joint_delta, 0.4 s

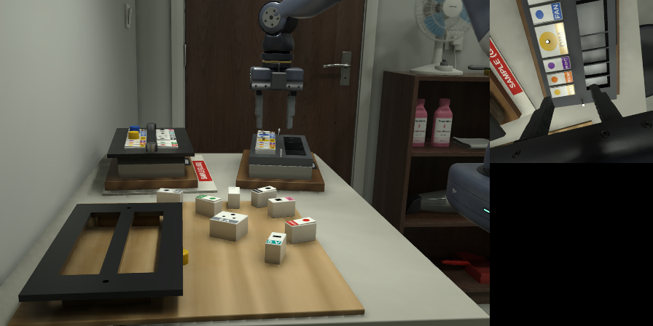R joints 33 42 78 0 61 59, 480 -269 137, 0 0 -100, -100 2 0, 56. Torso joints 504. Base. Camera 664 823 308, -11 -97 -23, -99 10 2

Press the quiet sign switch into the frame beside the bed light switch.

R375447604502451564500 B500500500
